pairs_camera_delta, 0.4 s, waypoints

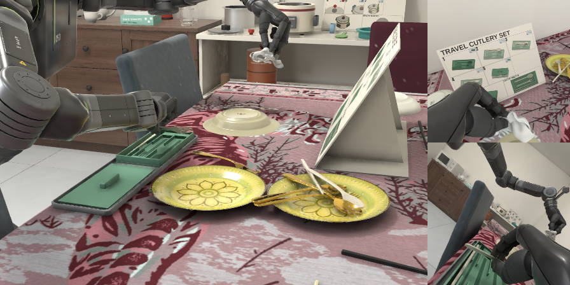R -130 -33 1325, 11 58 81, 12 -81 57, 0, tips 15 41 123, 24 53 125, 6 55 124, -10 41 57, -22 41 52. L 146 -235 1452, -13 99 -9, -94 -9 32, 0, tips 16 -38 126, 25 -50 126, 7 -48 126, -10 -43 56, -22 -42 51. Base. Camera 1197, -1 -95 -32

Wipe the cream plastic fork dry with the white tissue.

R: position x=+0 y=-21 z=-7 rotation rx=+0.0 ry=-0.1 rz=+0.0 thumb thumb_x=+2 thumb_y=+10 thumb_z=-4 index index_x=-2 index_y=-7 index_z=-3 middle middle_x=-1 middle_y=-7 middle_z=-4 ring ring_x=+0 ring_y=+1 ring_z=+0 little little_x=+1 little_y=+0 little_z=+0 | L: thumb thumb_x=+0 thumb_y=-14 thumb_z=-4 index index_x=-2 index_y=+7 index_z=-3 middle middle_x=-1 middle_y=+5 middle_z=-3 ring ring_x=+0 ring_y=+0 ring_z=+0 little little_x=+1 little_y=+1 little_z=+0 | base forward=+0 left=+0 turn_left=+0.0
